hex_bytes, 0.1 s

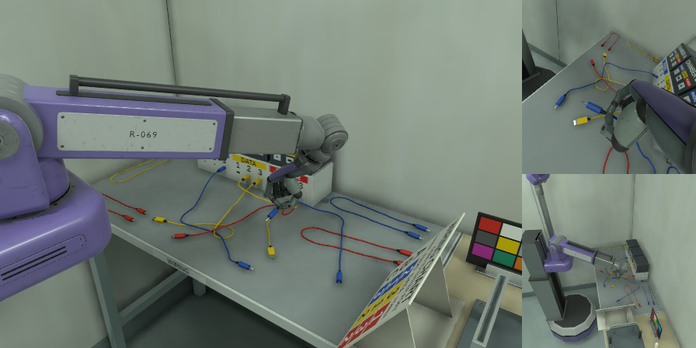R 39 552 875, -5 97 -23, -78 11 62, 0, tips 18 40 104, 21 53 103, 7 33 71, -8 29 65, -17 31 58. Base. Camera 1423, -1 46 89, 100 2 0

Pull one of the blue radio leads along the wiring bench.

81C91E7BF7E28028BCFFF7FD7EE80B7FA80D812801800816800800800800800800800800800
